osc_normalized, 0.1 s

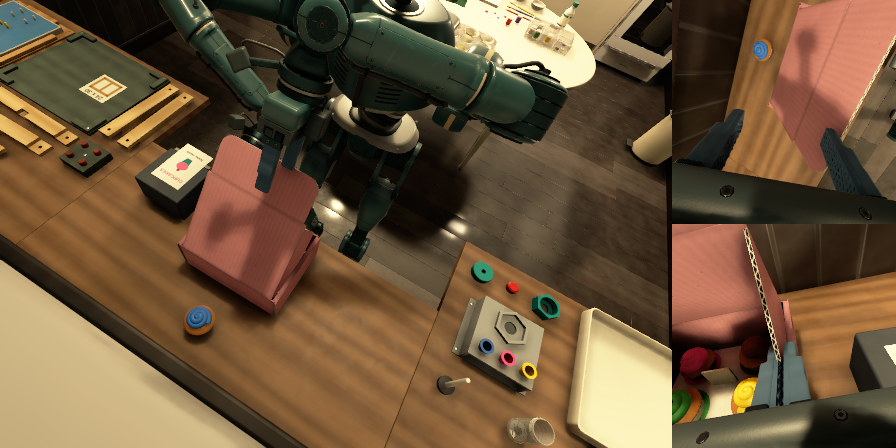R 515 -109 113, 93 5 -37, 6 -100 2, 2. L 524 36 315, 39 -1 -92, -91 -12 -39, 76. Base. Camera 788 222 715, -51 -14 -85, -50 85 16

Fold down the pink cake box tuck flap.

[0.000, 0.000, 0.000, 0.000, 0.000, 0.000, 0.94, 0.005, -0.019, -0.056, 0.019, 0.011, -0.033, -0.38, 0.000, 0.000, 0.000]
